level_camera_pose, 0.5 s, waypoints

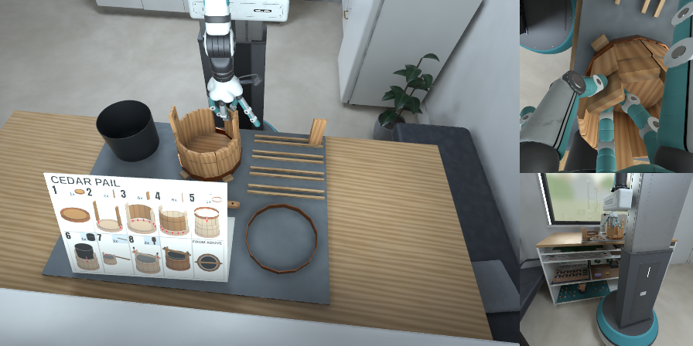R -92 724 716, 1 100 0, -70 1 -72, 8, tips 0 -12 147, 99 -32 140, 7 10 146, -7 10 146, -100 -32 140. Base. Camera 1704, 1 83 56, 100 -2 0
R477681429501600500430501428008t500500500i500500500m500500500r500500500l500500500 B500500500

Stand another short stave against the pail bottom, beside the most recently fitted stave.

R477687429501600500430501428000t500514492m498488494r502488494
